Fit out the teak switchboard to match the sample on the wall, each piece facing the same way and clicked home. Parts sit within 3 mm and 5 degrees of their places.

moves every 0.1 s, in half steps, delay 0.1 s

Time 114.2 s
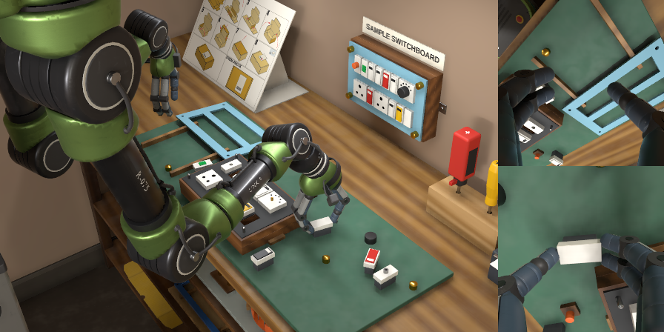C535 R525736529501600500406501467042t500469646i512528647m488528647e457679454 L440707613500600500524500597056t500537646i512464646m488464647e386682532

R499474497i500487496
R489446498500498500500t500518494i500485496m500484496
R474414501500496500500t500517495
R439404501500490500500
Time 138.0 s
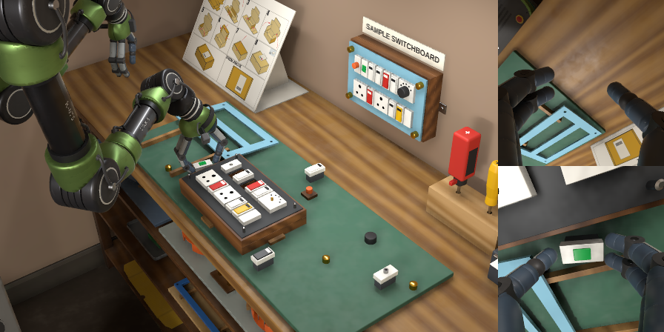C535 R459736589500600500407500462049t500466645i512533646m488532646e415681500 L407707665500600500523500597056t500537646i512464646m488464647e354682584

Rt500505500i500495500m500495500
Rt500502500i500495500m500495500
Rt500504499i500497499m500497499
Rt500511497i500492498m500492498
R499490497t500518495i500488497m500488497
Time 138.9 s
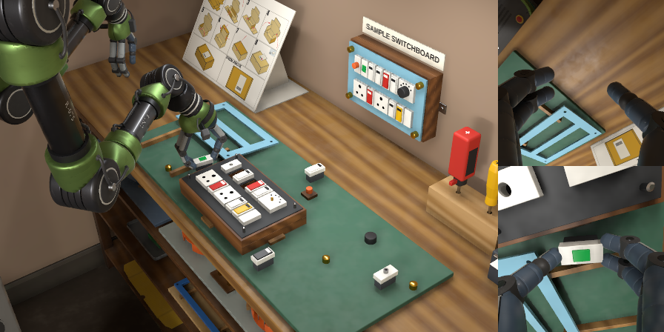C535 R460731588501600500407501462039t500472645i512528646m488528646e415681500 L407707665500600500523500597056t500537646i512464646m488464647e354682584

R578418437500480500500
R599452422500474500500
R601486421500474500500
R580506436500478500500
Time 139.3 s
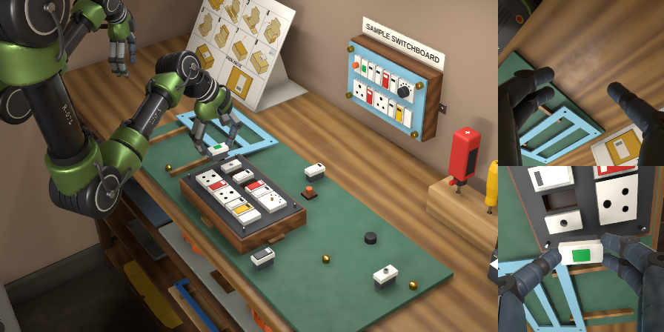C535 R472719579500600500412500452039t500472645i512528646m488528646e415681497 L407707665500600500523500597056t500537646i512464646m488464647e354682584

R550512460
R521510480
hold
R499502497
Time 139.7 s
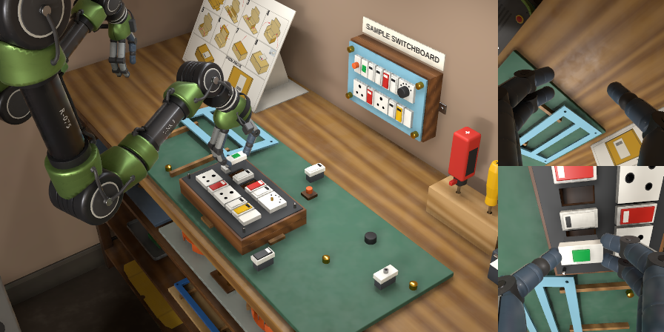C535 R480721572500600500416500445039t500472645i512528646m488528646e416681494 L407707665500600500523500597056t500537646i512464646m488464647e354682584

hold
hold
R498502499498500499500
R498504499497498501500
R498510499
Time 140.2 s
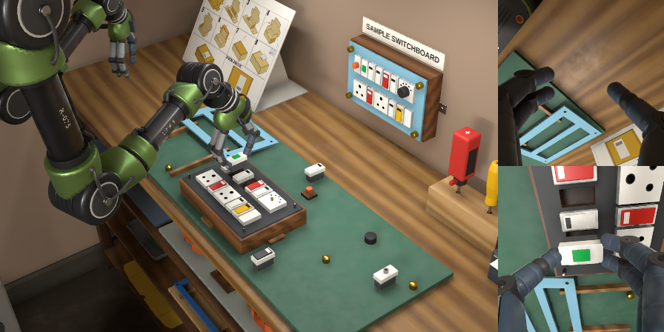C535 R480721572500600500416500445039t500472645i512528646m488528646e416681494 L407707665500600500523500597056t500537646i512464646m488464647e354682584

R498516499
R498520499499500502500
R498522499
R498518499
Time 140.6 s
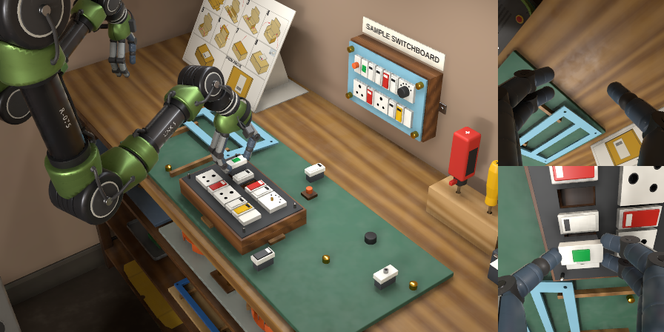C535 R480725572499600498417498445039t500472645i512528646m488528646e416681494 L407707665500600500523500597056t500537646i512464646m488464647e354682584

R500512500
hold
R499502497
hold
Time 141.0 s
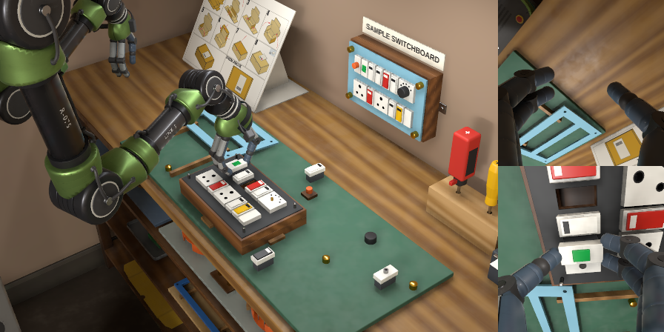C535 R480726573499600498417498445039t500472645i512528646m488528646e416681494 L407707665500600500523500597056t500537646i512464646m488464647e354682584

hold
R499504497t500525491i500478493m500478493
R498510499t500529489i500476492m500476492
R498516499i500475492m500475492
R499516497t500522493i500481495m500481495
R499514497t500507498i500493499m500493499
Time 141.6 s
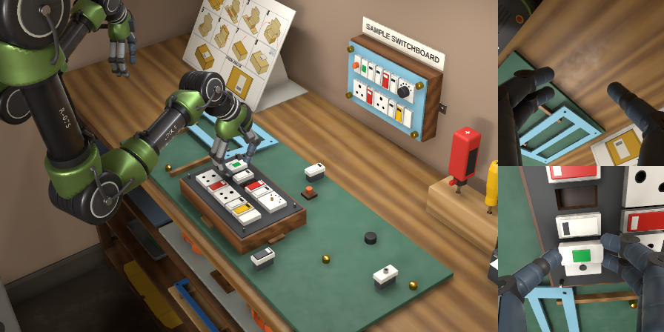C535 R480728573499600499417499445038t500472644i512528646m488528646e416681494 L407707665500600500523500597056t500537646i512464646m488464647e354682584

R499510497t500499500i500501500m500501500
Rt500498500i500502500m500502500
R499502497t500497500i500503500m500503500
R499484497t500496500i500504500m500504500
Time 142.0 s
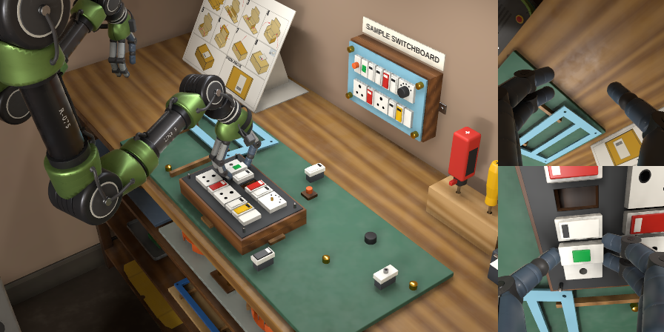C535 R480729573499600498417498445043t500470644i512530646m488530646e416681494 L407707665500600500523500597056t500537646i512464646m488464647e354682584

R496466495t500493501i500505500m500505500
R484460488498500503500t500495501
R468466479495500509500m500503500
R456480471493500512500t500499500
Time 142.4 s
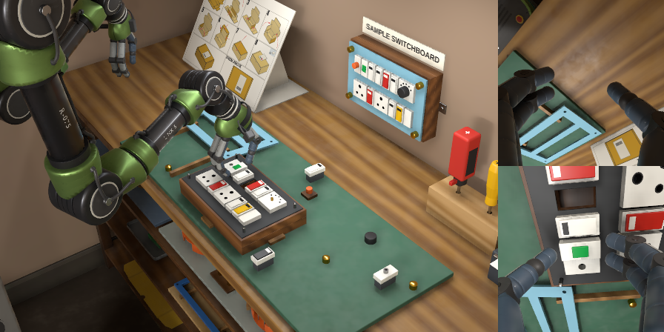C535 R479725572498600498417497445053t500464645i512535646m488535646e415682493 L407707665500600500523500597056t500537646i512464646m488464647e354682584

R455492470493500512500
R467508478495500509500
R482522487
R494530494
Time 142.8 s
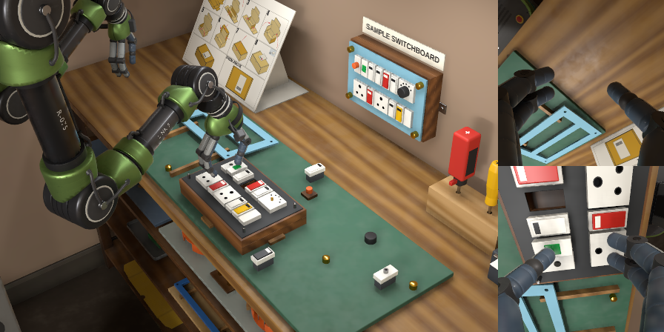C535 R473723568493600495417491445055t500463645i512535646m488536646e414682491 L407707665500600500523500597056t500537646i512464646m488464647e354682584

R498534496
R498532496t500498501
hold
hold
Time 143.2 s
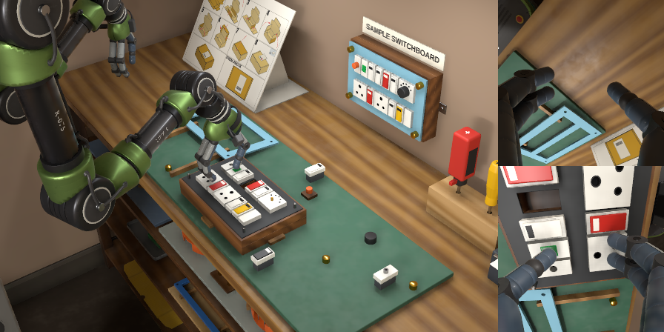C535 R473726568494600495417492445053t500465644i512535646m488536646e413682491 L406707665500600500523500597056t500537646i512464646m488464647e354682584

Rt500495502
hold
Rt500494502
R496510495t500485502i500508500m500508500
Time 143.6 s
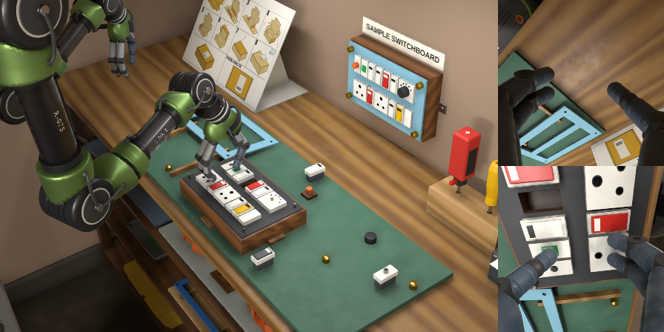C535 R473726568495600496417493445052t500466644i512535646m488536646e413682490 L406707665500600500523500597056t500537646i512464646m488464647e354682584

R496494495t500474501i500516500m500516500
R495486509t500463499i500523500m500523500
R495486535t500461496
R492488572t500485498
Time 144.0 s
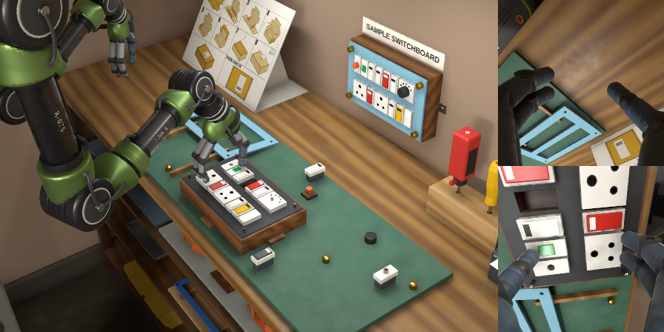C535 R472725568493600495417491445097t500438646i512553647m488553647e413682491 L406707665500600500523500597056t500537646i512464646m488464647e354682584

R483492609t500504501
R477494638t500511502
R474496655
R476498660t500505500
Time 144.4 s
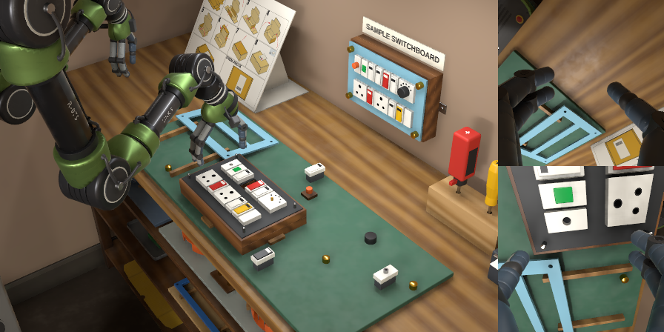C535 R470724586492599494417490445106t500436645i512559647m488559647e419680502 L407707665500600500523500597056t500537646i512464646m488464647e354682584

R476498660501502498500t500502500
R476498660
R475498658503502499500
R476508640
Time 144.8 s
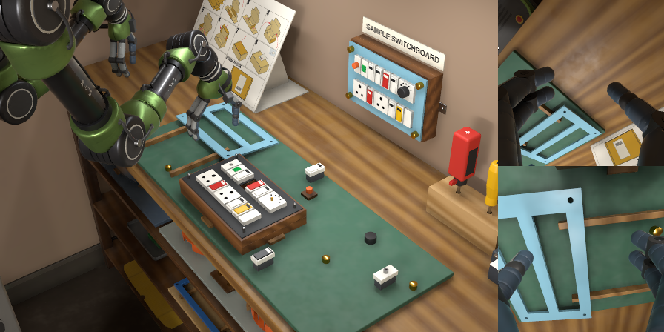C535 R466724616492599493417490446103t500439645i512559647m488560647e425670529 L407707665500600500523500597056t500537646i512464646m488464647e354682584

R481522612
R488530574
R493522538
hold
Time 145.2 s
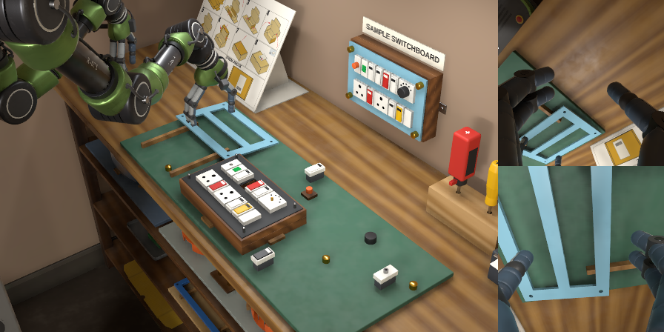C535 R463728632492599494416490446103t500439645i512559647m488560647e427660544 L407707665500600500523500597056t500537646i512464646m488464647e353682584

hold
hold
hold
hold
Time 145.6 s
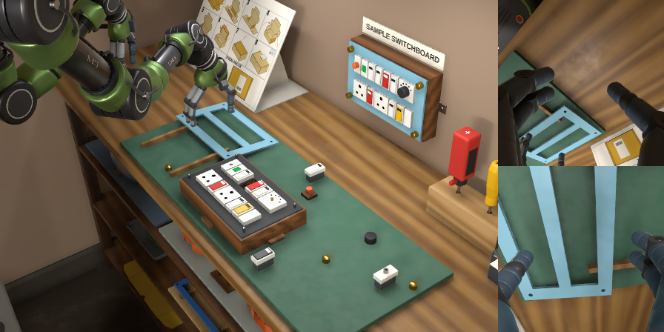C535 R463729632492600494416490446103t500439645i512559647m488560647e427660544 L407707665500600500523500597056t500537646i512464646m488464647e353682584

R500504496
R501512494
R500530493
R498544492
R497550493
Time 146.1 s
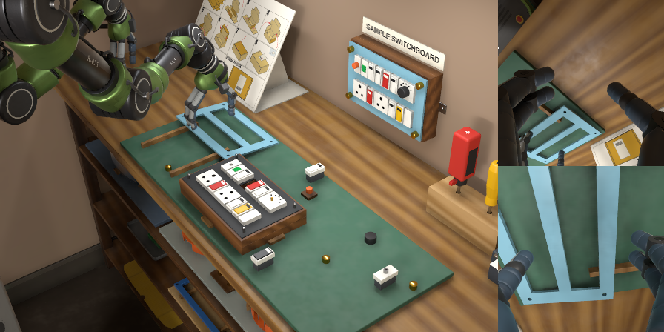C535 R463732632492600494416490446103t500439645i512559647m488560647e428660544 L407707665500600500523500597056t500537646i512464646m488464647e353682584

R496546495
R498532496503500499500
Rt500505500i500496500m500496500
R499506497t500506500i500495500m500495500
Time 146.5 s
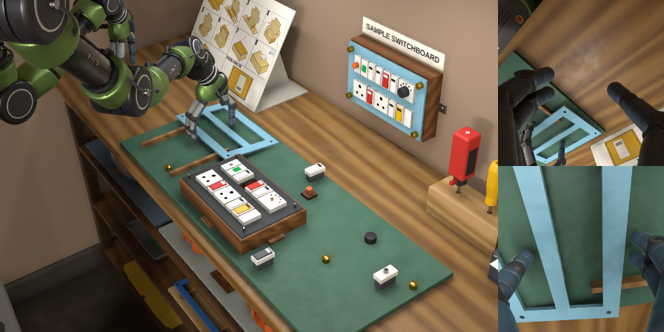C535 R463739632492600495416491446102t500440645i512559647m488559646e428659545 L407707665500600500523500597056t500537646i512464646m488464647e353682584

R499502497t500506500i500495500m500495500
Rt500506500i500495500m500495500
Rt500506500i500495500m500495500
Rt500506500i500495500m500495500
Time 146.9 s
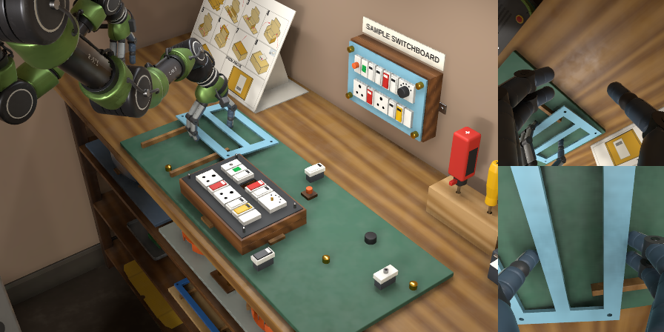C535 R463740632492600495416491446088t500447645i512553646m488553646e428659545 L407707665500600500523500597056t500537646i512464646m488464647e353682584

Rt500502500i500499500m500499500
Rt500514501i500489501m500489501
Rt500527498i500479500m500479500
Rt500536495i500472499m500472499
hold
Rt500535494i500471498m500471498
hold
R499498495
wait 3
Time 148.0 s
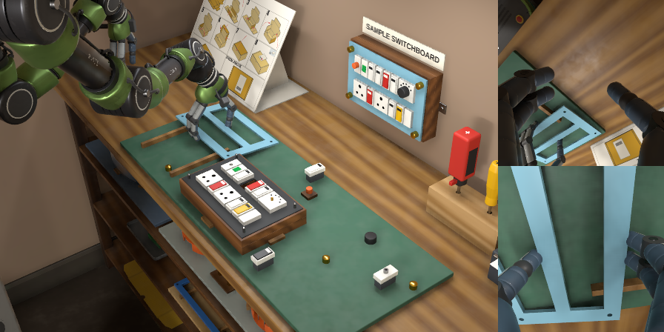C535 R463740631492600495416491446084t500450645i512552647m488552647e428659545 L407707665500600500523500597056t500537646i512464646m488464647e353682584

R499488497
R499474495
R500450488
R503432476
R508420444501500498500
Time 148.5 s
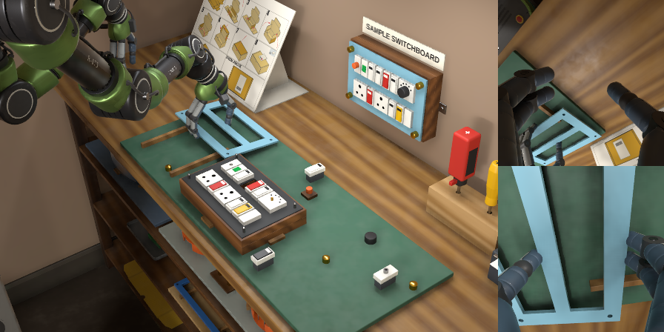C535 R463736631492600495416491446084t500450645i512552647m488552647e427661543 L407707665500600500523500597056t500537646i512464646m488464647e353682584

R511420411502500497500
R512436383
R513458370502500497500
R514478364500500496500
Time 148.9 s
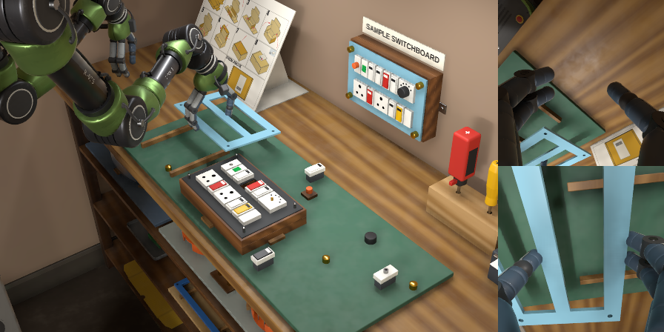C535 R465723617494600497416493446084t500450645i512552647m488552647e424672525 L407707665500600500523500597056t500537646i512464646m488464647e353682584

R516492365500500496500
R516496365500500496500
R516498365502500497500
R516498365502500497500
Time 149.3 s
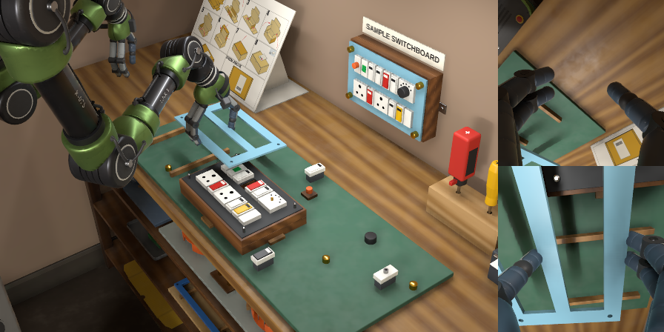C535 R467722595496600498416496446084t500450645i512552647m488552647e419679506 L407707665500600500523500597056t500537646i512464646m488464647e354682584

R516500365502500497500
R516500365501500494500
R516500365
R516502369501500494500
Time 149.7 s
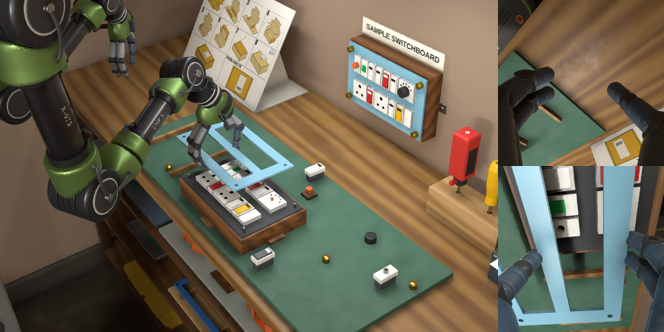C535 R470722576498600499416498446084t500450645i512552647m488552647e414682493 L407707665500600500523500597056t500537646i512464646m488464647e354682584

R514504376
R509512403502500497500
R507518434
R502516466
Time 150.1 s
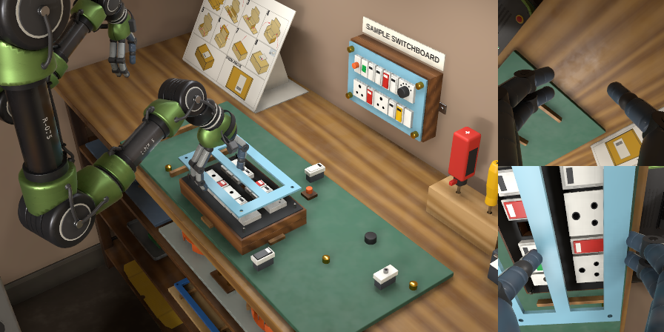C535 R473723554500600501416501446084t500450645i512552647m488552647e403681478 L407707665500600500523500597056t500537646i512464646m488464647e354682584

R502508485
hold
hold
hold
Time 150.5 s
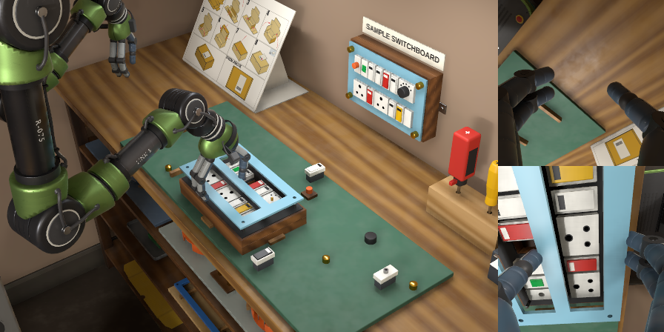C535 R473725552501600501416501446084t500450645i512552647m488552647e402681477 L407707665500600500523500597056t500537646i512464646m488464647e354682584

hold
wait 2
R499498502
hold
hold
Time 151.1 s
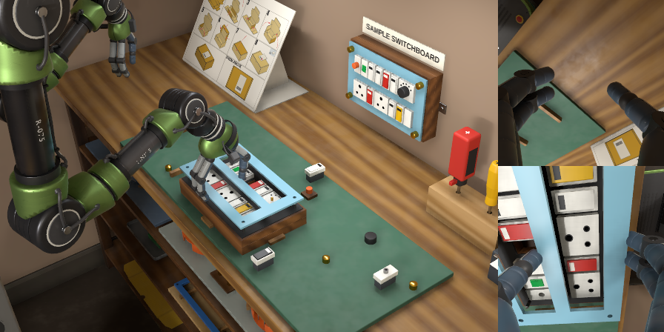C535 R473725552501600501416501446084t500450645i512552647m488552647e402681477 L407707665500600500523500597056t500537646i512464646m488464647e354682584

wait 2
R499502497
R498504499498500499500
R498510499
R498512499497500498500
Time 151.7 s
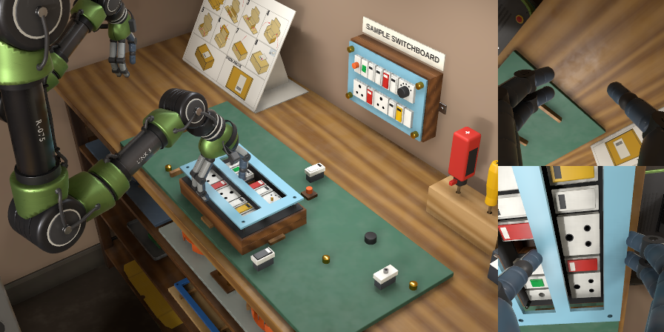C535 R473725552501600500416501446084t500450645i512552647m488552647e402681477 L407707665500600500523500597056t500537646i512464646m488464647e354682584

R498514499
R498514499
R498516499
R499518497
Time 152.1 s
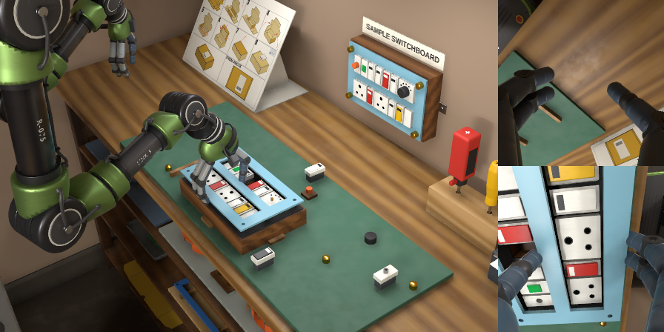C535 R473728552501600499416501446084t500450645i512552647m488552647e402681477 L407707665500600500523500597056t500537646i512464646m488464647e354682584

R499516497
R499512497
hold
hold
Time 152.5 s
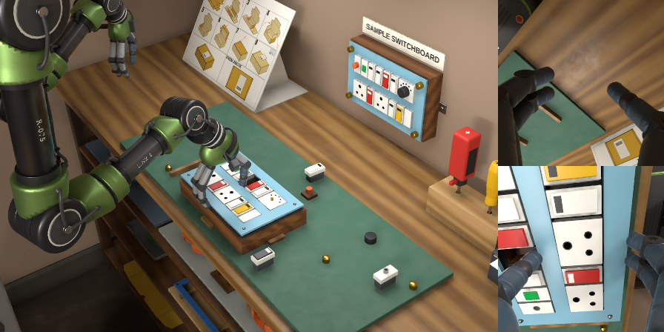C535 R473730552501600499416500446084t500450645i512552647m488552646e402681477 L407707665500600500523500597056t500537646i512464646m488464647e354682584

hold
Rt500518499i500485500m500485500
R498500499t500501500i500500501m500500501
Rt500499500i500501500m500501500
R498498499t500497500i500502500m500502500
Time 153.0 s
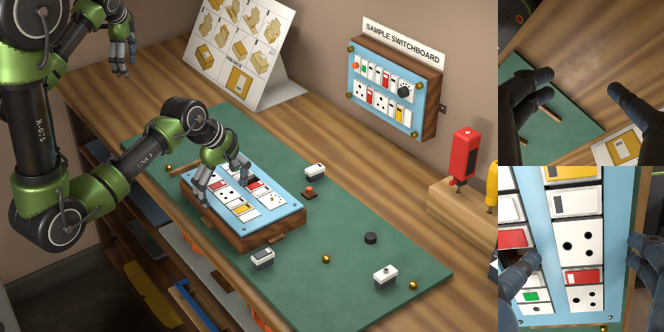C535 R473730552501600499416500446087t500449645i512554647m488554647e402681477 L407707665500600500523500597056t500537646i512464646m488464647e354682584

R498490499t500497500i500503500m500503500
R499478497t500507501i500496501m500496501
R501466498t500510501i500494501m500494501
R508462502t500510500i500493500m500493500
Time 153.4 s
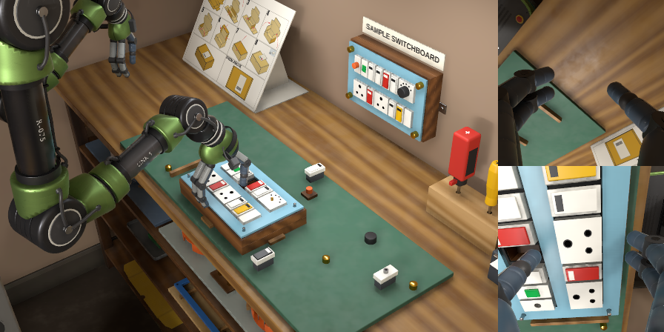C535 R473728552501600499416501446083t500452646i512553647m488553647e402681477 L407707665500600500523500597056t500537646i512464646m488464647e354682584

R536470517t500502500i500499499m500499499
R568482534500502500500t500505500i500493499m500493499
R605492551502504501500t500505500i500489500m500489500
R628496563i500488500m500488500
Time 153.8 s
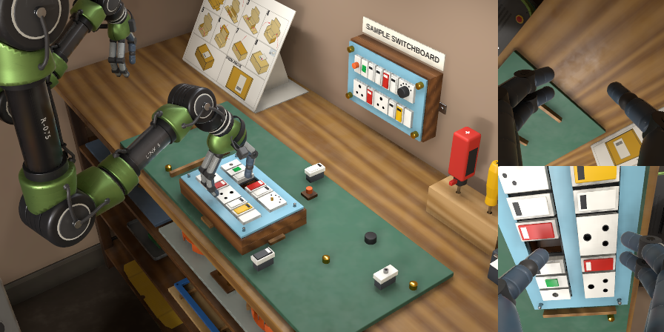C535 R480724555501600499416501446072t500458646i512547647m488547646e406682481 L406707665500600500523500597056t500537646i512464646m488464647e354682584

R641496568502504501500t500507499i500495500m500495500
R645496569500504500500t500520496i500487499m500487499
R645496569501506498500t500503500i500497500m500497500
R641498568501506498500t500495501
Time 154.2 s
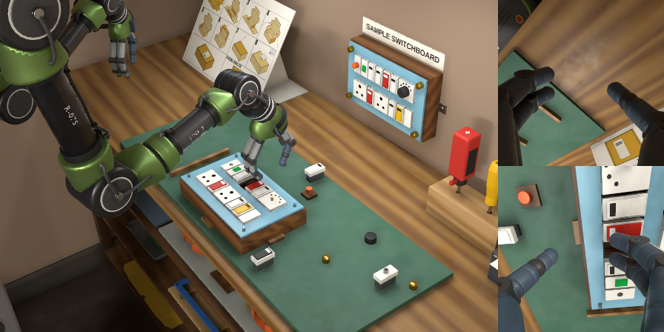C535 R503724567500600499415500448046t500471644i512535646m488535646e422680498 L407707665500600500523500597056t500537646i512464646m488464647e354682584

R627510560
R605522551503504499500
R568524531
R535516516501500498500
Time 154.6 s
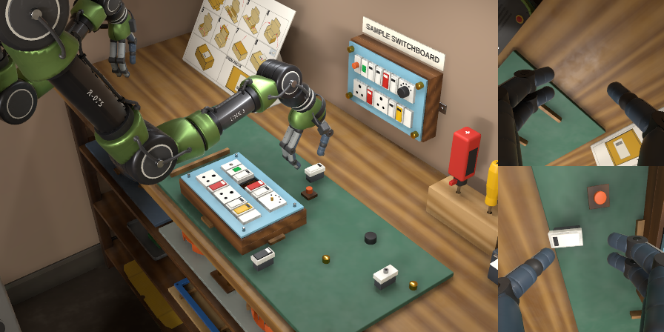C535 R525727577500600500413499451056t500462646i512536647m488536647e443672513 L407707665500600500523500597056t500537646i512464646m488464647e353682584

R511508504501498498500
hold
hold
hold
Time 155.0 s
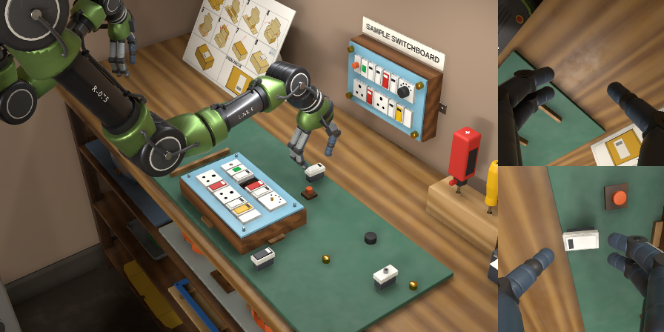C535 R526728578500600500413500450056t500462646i512536647m488536647e444671514 L407707665500600500523500597056t500537646i512464646m488464647e353682584

hold
R498506499
R498516499
R497532498
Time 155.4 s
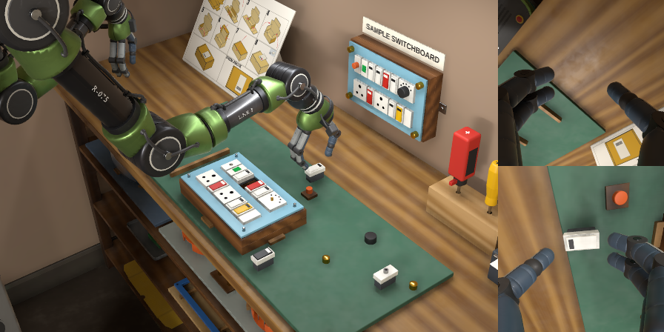C535 R526729578500600500414500450056t500462646i512536647m488536647e444671514 L407707665500600500523500597056t500537646i512464646m488464647e353682584

R498542499
R498536499
R498522499t500504500i500496500m500496500
R498510499t500505500i500495500m500495500
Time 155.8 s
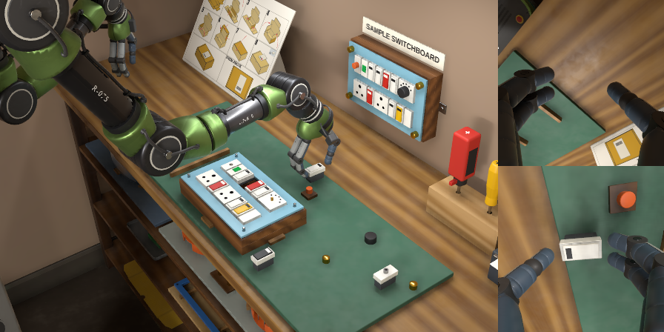C535 R526735578500600500414500450056t500462646i512536647m488536647e444671515 L407707665500600500523500597056t500537646i512464646m488464647e353682584

Rt500505500i500495500m500495500
R499502497t500505500i500495500m500495500
Rt500505500i500495500m500495500
Rt500505500i500495500m500495500
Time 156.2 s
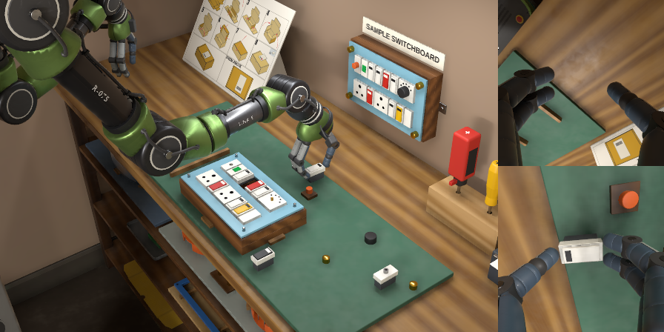C535 R526736578500600500414500450045t500468646i512530647m488530647e444671515 L407707665500600500523500597056t500537646i512464646m488464647e353682584

Rt500501500i500498500m500499500
Rt500507498i500495499m500495499
Rt500514496i500490497m500490497
R498490499t500519494i500485496m500485496
R498474499
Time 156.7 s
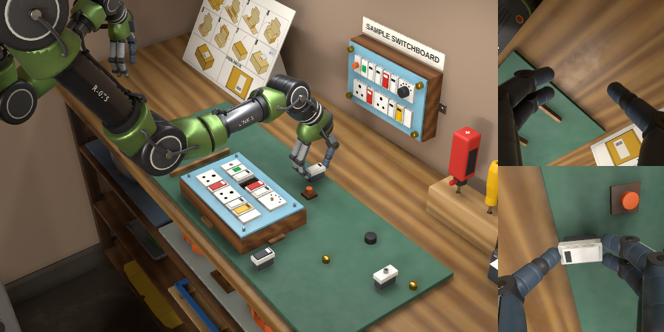C535 R526736578500600500414500450040t500471645i512528647m488528646e445671515 L407707665500600500523500597056t500537646i512464646m488464647e353682584

R489446496i500485496m500485496
R474412489t500518495
R443402475
R405418457500498500500
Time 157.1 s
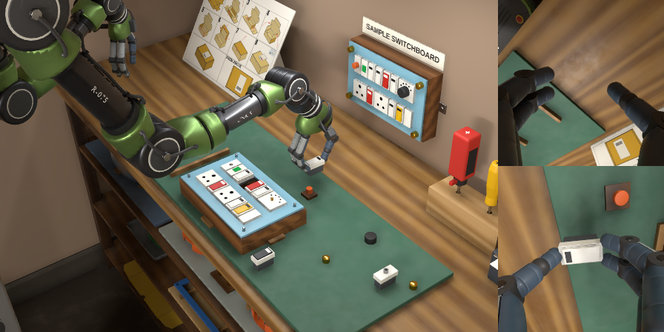C535 R524726578501600500413501450039t500472645i512528647m488528646e441673512 L407707665500600500523500597056t500537646i512464646m488464647e353682584

R372448444499496502500
R354474436499494502500
R354492436499494502500
R364506439499494502500
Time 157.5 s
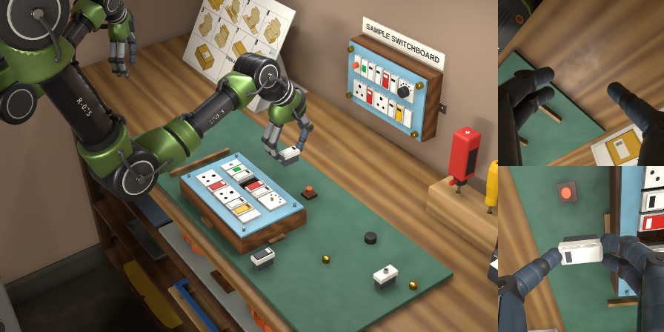C535 R508718570501600500414501448039t500472645i512528647m488528646e429678504 L407707665500600500523500597056t500537646i512464646m488464647e353682584

R392514451
R431518468499496502500
R464516483
hold
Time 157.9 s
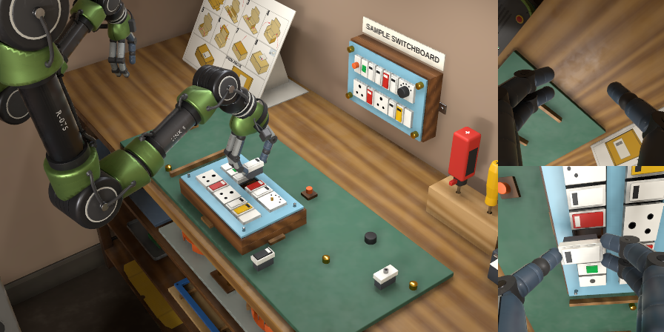C535 R489719562501600500416501446039t500472645i512528647m488528646e415682492 L406707665500600500523500597056t500537646i512464646m488464647e354682584

hold
hold
hold
hold
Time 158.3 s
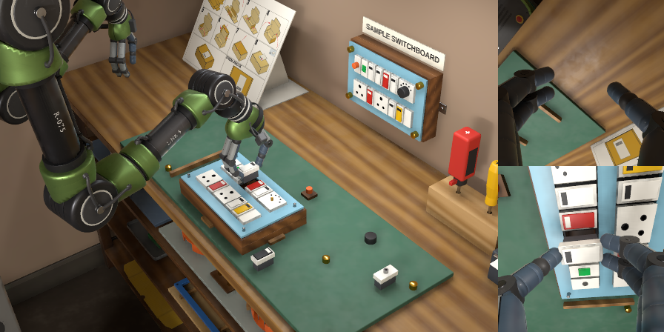C535 R487721561500600500416500446039t500472645i512528647m488528646e414682490 L407707665500600500523500597056t500537646i512464646m488464647e354682584

R498500499
R500504500497502501500
R500510500
R500516500497502501500
R499522497
